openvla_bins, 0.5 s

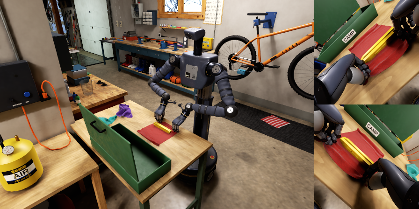R 36 148 1677, 2 91 41, -58 34 -74, 0, tips 16 43 122, 20 56 125, 4 53 124, -13 51 122, -27 52 109. L 154 209 1558, -3 88 47, 86 -21 46, 0, tips 16 -47 121, 21 -54 124, 4 -54 124, -13 -51 122, -28 -53 109. Base. Camera 926, -2 -89 -46

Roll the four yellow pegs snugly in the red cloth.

123 118 118 140 131 120 0 128 129 127 128 127 128 128 127 128 128 127 128 128 127 128 125 117 119 135 131 117 0 128 128 128 128 128 128 128 129 128 128 129 128 128 129 128 128 128 128
